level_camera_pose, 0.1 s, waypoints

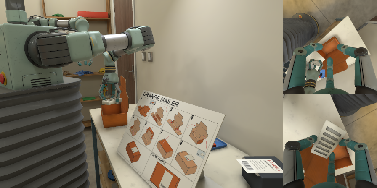R -173 276 1076, -1 100 -7, -77 4 64, 57, tips 0 -46 147, 24 21 145, -24 21 145. L -360 91 1278, 1 100 0, -16 0 99, 46, tips 0 31 146, 27 -15 146, -27 -16 147. Base. Camera 451, 0 23 97, 100 2 0
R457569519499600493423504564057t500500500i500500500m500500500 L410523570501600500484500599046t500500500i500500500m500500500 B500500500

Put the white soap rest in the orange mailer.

R455578535497600494441503580042t500521496i492488496m507488496 L410523569501600499484501599047t500501500
